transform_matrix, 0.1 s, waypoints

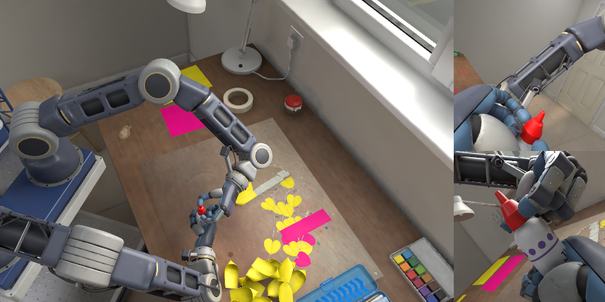R 636 124 855, -84 54 -5, 54 84 4, 0, tips 11 47 94, 17 31 64, 5 29 63, -7 24 58. L 669 99 914, -79 -54 -30, -54 84 -8, 15, tips 14 -20 91, 14 -59 92, 5 -36 62, -8 -34 55. Camera 887 -334 1794, -19 58 -79, 95 31 0
right matrix: -0.061 0.540 -0.839 0.636 -0.009 0.841 0.541 0.124 0.998 0.041 -0.047 0.855; gripper: 0.000; thumb: 0.011 0.047 0.094; index: 0.017 0.031 0.064; middle: 0.005 0.029 0.063; ring: -0.007 0.024 0.058
left matrix: -0.294 -0.540 -0.789 0.669 -0.098 0.838 -0.537 0.099 0.951 -0.080 -0.299 0.914; gripper: 0.015; thumb: 0.014 -0.020 0.091; index: 0.014 -0.059 0.092; middle: 0.005 -0.036 0.062; ring: -0.008 -0.034 0.055

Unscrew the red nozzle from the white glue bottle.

right matrix: -0.065 0.544 -0.836 0.636 -0.007 0.838 0.546 0.123 0.998 0.041 -0.050 0.855; thumb: 0.014 0.063 0.084; index: 0.017 0.029 0.058; middle: 0.005 0.029 0.057; ring: -0.008 0.025 0.055
left matrix: -0.294 -0.547 -0.784 0.670 -0.103 0.833 -0.543 0.098 0.950 -0.079 -0.301 0.914; thumb: 0.014 -0.021 0.091; index: 0.014 -0.057 0.092
